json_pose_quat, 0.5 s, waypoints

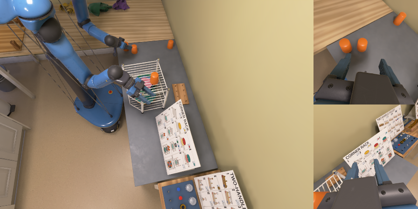R 563 -393 1208, 81 -30 -50, -34 -94 0, 44. L 330 203 975, 37 59 -72, 86 -51 2, 78. Base. Camera 570 -815 1997, 4 44 -90, 100 6 7
{"right": {"position": [0.563, -0.393, 1.208], "rotation": [0.087, 0.853, -0.150, 0.492], "gripper": 0.044}, "left": {"position": [0.330, 0.203, 0.975], "rotation": [0.176, -0.804, -0.462, -0.330], "gripper": 0.078}, "base": [0.000, 0.000, 0.000]}

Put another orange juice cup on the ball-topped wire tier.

{"right": {"position": [0.564, -0.393, 1.208]}, "left": {"position": [0.282, 0.290, 0.902], "rotation": [0.233, -0.733, -0.563, -0.303]}}
